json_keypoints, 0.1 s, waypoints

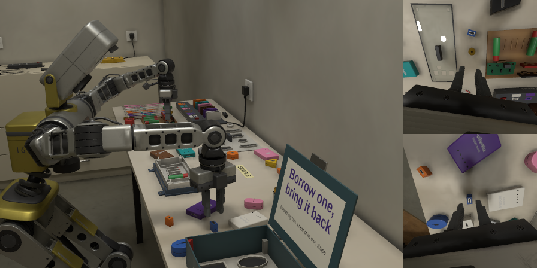R 529 -397 860, 0 0 -100, 86 51 0, 28. L 354 423 891, 0 0 -100, 3 100 0, 25. Base. Camera 516 -1533 1430, -1 95 -30, 100 0 -3
{"right": {"points": [528.9, -397.4, 979.9, 508.2, -409.5, 859.9, 549.6, -385.2, 859.9]}, "left": {"points": [354.4, 423.6, 1010.9, 355.1, 445.4, 890.8, 353.7, 400.7, 891.0]}, "base": [0.0, 0.0, 0.000]}

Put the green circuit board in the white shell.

{"right": {"points": [529.2, -397.0, 980.0, 508.6, -409.2, 860.0, 549.9, -384.8, 860.0]}, "left": {"points": [342.5, 514.0, 1008.2, 338.3, 535.4, 888.1, 347.1, 491.6, 888.3]}}
